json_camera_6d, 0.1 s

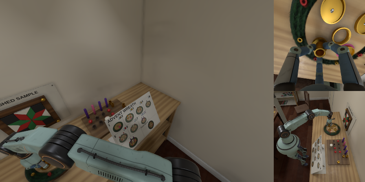R -550 430 614, -2 79 62, 84 -32 43, 21, tips 0 -18 146, 19 8 146, -15 9 145. Base. Camera 782, 0 -80 -60
{"arm": {"position": [-0.550, 0.430, 0.614], "rotation": [-0.539, -0.528, 0.657, 0.842, -0.319, 0.435], "gripper": 0.021, "thumb": [0.000, -0.018, 0.146], "index": [0.019, 0.008, 0.146], "middle": [-0.015, 0.009, 0.145]}, "base": [0.000, 0.000, 0.000]}

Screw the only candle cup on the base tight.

{"arm": {"position": [-0.550, 0.429, 0.615], "rotation": [-0.425, -0.565, 0.707, 0.905, -0.251, 0.344], "gripper": 0.007, "thumb": [0.000, 0.004, 0.134], "index": [-0.010, -0.006, 0.127], "middle": [0.008, -0.004, 0.130]}, "base": [0.000, 0.000, 0.000]}
